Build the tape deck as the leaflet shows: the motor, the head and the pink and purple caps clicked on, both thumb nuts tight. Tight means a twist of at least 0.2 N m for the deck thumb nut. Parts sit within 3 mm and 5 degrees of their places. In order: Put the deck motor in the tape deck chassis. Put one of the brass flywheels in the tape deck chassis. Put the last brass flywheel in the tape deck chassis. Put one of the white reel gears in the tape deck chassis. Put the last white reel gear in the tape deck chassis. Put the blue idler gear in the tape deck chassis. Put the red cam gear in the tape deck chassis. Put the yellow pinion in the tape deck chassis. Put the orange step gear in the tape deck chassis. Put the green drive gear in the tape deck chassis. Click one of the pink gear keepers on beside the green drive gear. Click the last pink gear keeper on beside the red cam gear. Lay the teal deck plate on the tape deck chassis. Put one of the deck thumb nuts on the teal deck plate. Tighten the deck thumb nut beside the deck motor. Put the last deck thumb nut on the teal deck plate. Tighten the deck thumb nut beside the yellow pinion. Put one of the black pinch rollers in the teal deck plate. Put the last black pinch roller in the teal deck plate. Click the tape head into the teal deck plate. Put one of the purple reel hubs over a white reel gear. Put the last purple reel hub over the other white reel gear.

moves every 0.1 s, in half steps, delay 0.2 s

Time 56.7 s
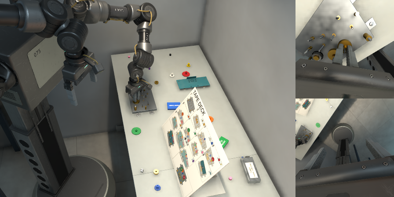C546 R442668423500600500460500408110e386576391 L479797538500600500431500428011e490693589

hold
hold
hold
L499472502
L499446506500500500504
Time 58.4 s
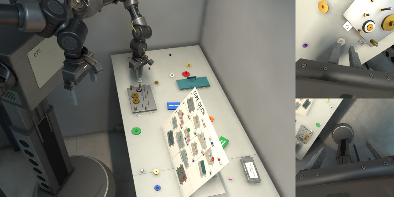C546 R442668423500600500460500408110e386576391 L483792583500600500428500430024e465675621

hold
hold
hold
hold
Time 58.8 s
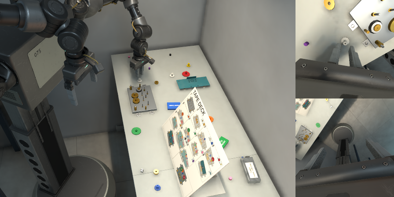C546 R442668424500600500460500408110e386576391 L483792585500600500430500429024e465675621

L501500498
hold
hold
hold
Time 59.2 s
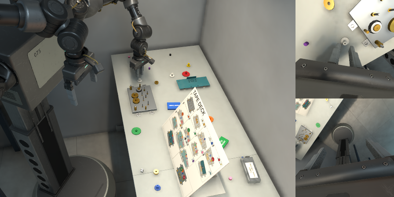C546 R442668424500600500460500408110e386576391 L483792585500600500430500429024e465675621

L499522497e515512487
L499544497e526522477
L501544498e520524481
L502528501e513516486
L500514500e505510494
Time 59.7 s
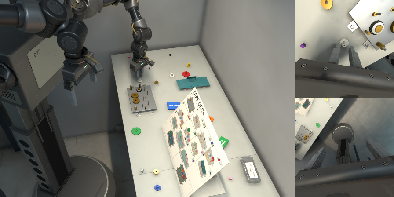C546 R442668423500600500460500408110e386576391 L483798584500600500430500429024e469678618

hold
hold
L498498499500500500476
hold
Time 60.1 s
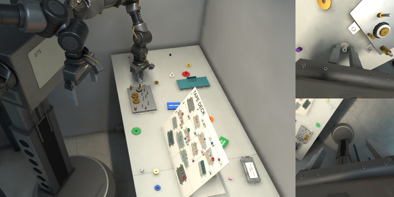C546 R442668424500600500460500408110e386577391 L483801584500600500430500429024e469680617

hold
hold
hold
L500500500
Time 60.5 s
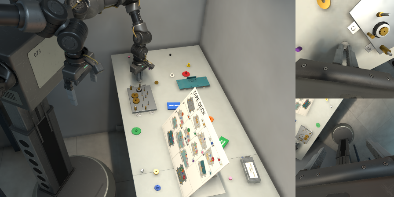C546 R442668423500600500460500408110e386577391 L483801584500600500430500429011e469679617

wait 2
L500474500
L501448494
L505434467
L507436435
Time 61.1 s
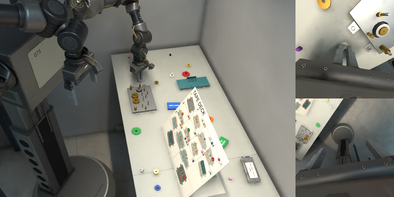C546 R442668423500600500460500408110e386577391 L483799584500600500430500429010e469678618

L512456401
L515482385502498501500
L516496388
L514498407
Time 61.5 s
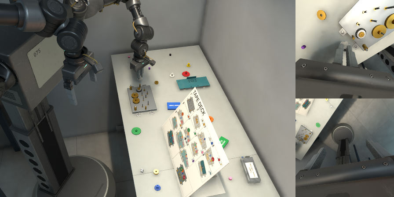C546 R441668424500600500460500408110e386577391 L485786569500600500430500429010e475678613

L508496433e546514446
L503496461e528506465
L500498482e512500488
Le504500497
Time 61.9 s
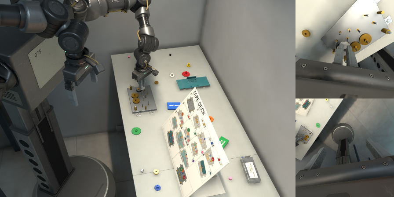C546 R442668423500600500460500408110e386576391 L487786551500600500430500428010e485682602

hold
hold
hold
hold
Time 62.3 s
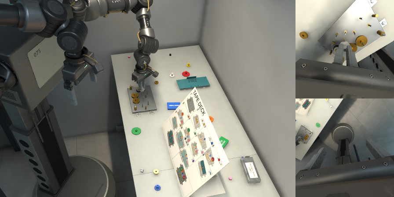C546 R442668424500600500460500408110e386576391 L487786550500600500431500428010e485682601

L499502502
L499506502
L499510502
L500512500
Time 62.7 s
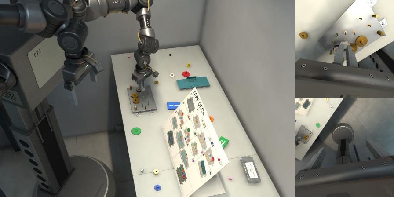C546 R442668423500600500460500408110e386576391 L487786550500600500431500428010e485682601

L500512500
L500510500
L500508500
L500506500
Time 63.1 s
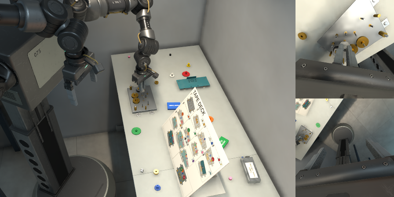C546 R442668423500600500460500408110e386576391 L488788550500600500431500428010e485683601

hold
hold
hold
L500512500
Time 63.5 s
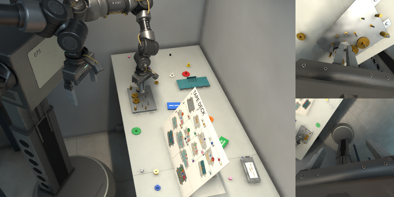C546 R442668423500600500460500408110e386576391 L488789550500600500430500428010e485684601

L500526500
L500532500
L500530500
L500522500
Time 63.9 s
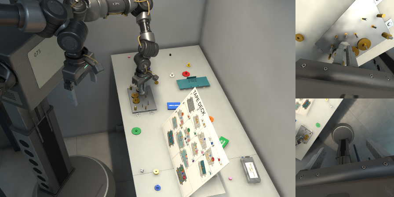C546 R442668423500600500460500408110e386576391 L488794550499600500431500428010e486686599

L498514499
L500506500
L500504500498500499510
L500504500500500500509
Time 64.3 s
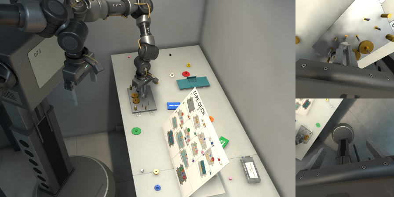C546 R442668423500600500460500408110e386576391 L488797550500600500430500428010e486688599

L500502500
hold
hold
hold
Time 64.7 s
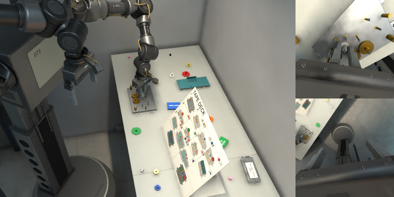C546 R442668424500600500460500408110e386577391 L488797550500600500430500428019e486688599

hold
hold
hold
hold
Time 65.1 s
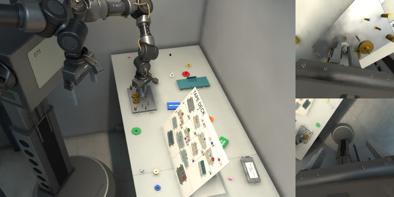C546 R442668423500600500460500408110e386576391 L487797550500600500430500428019e486688599

hold
L499500502
hold
hold
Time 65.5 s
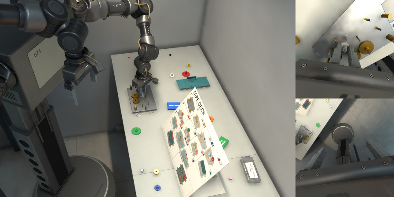C546 R442668423500600500460500408110e386576391 L488797551500600500430500428019e486688599

L500476500
L504452502500500500505
L517434515
L533432533
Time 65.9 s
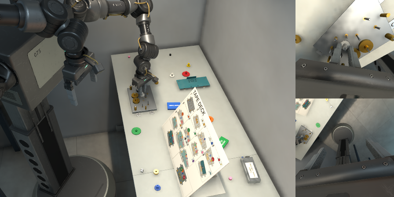C546 R442668423500600500460500408110e386576391 L488794551500600500431500428019e485687599

L553462556
L571496574
L580516583e483486521
L585520583e493488510
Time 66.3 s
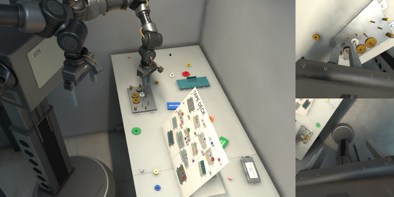C546 R442668423500600500460500408110e386576391 L496784559500600500430500428024e482679606

L583518582
L583516582
L579516580
L577518579
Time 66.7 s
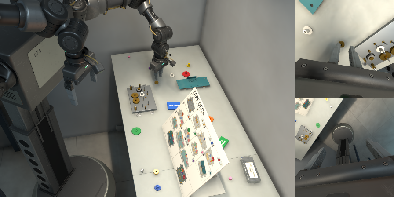C546 R442668424500600500460500408110e386576391 L516788579499600500430500428024e481678608

L570516571
L560512560
L540508541
L524504525501502498500
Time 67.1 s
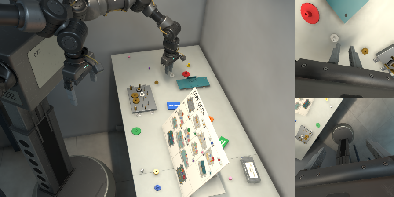C546 R442668424500600500460500408110e386576391 L529791592499600500430499428024e483680604

L510502511
hold
hold
hold
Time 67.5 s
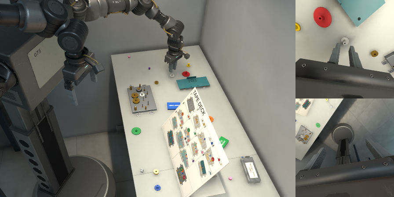C546 R442668423500600500460500408110e386576391 L534792597500600500430500429024e486682600

L503524499
L503544499
L499544497
L501528498
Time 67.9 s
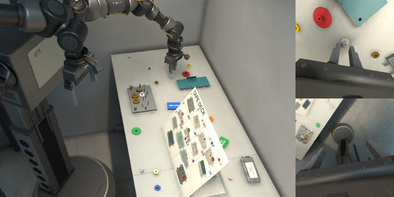C546 R442668424500600500460500408110e386576391 L534797597500600500430500429024e487686598

L501514498
hold
hold
L498500499500500500476
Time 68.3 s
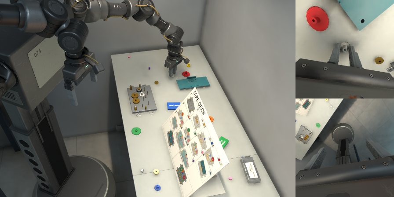C546 R442668423500600500460500408110e386576391 L534801597500600500430500429024e488689596

L500500500
hold
hold
hold
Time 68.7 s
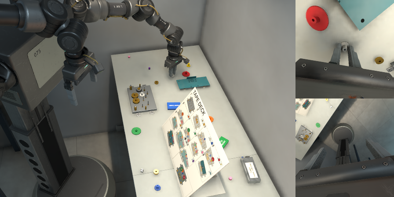C546 R442668423500600500460500408110e386576391 L534801597500600500430500429013e487689596

hold
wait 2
L500474500
L495448496
L479434474
